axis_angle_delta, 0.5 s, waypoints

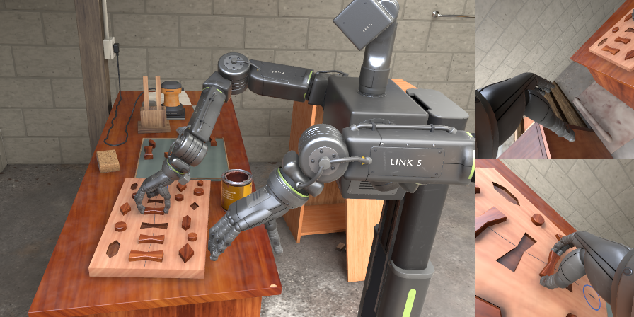R 577 -20 39, 0 0 -100, 100 -1 0, 49, tips 12 8 105, 20 69 105, 5 69 105, -8 36 47, -18 35 43. L 353 447 272, 0 0 -100, -100 0 0, 81, tips 13 10 103, 18 -89 104, 3 -90 105, -11 -90 102, -24 -88 86. Base. Camera 393 1040 720, -3 -90 -44, -100 1 4

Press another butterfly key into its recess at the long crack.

right position: 0.0 -0.1 0.0; rotation: 0.19 0.91 0.37 0.1; gripper: 5.9; thumb: 0.0 -0.5 0.0; index: 0.0 0.5 0.0; middle: 0.0 0.5 0.0; ring: 0.0 0.0 0.0; little: 0.0 -0.1 0.1
left position: 0.0 0.0 0.0
base: 0.0 0.0 0.0
